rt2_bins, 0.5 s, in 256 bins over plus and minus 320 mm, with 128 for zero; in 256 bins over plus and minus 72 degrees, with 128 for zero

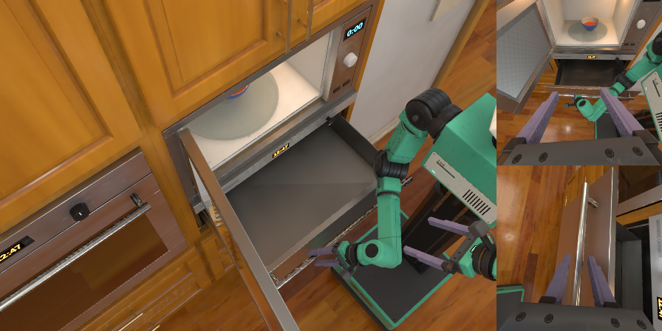R 468 -147 943, 45 -55 -70, 0 -79 61, 32. L 377 34 1403, 9 -75 -66, -99 -14 2, 80. Camera 849 76 2362, -26 -39 -88, -79 61 -4

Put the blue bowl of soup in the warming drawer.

0 121 122 148 130 123 121 154 128 128 128 128 128 128 0
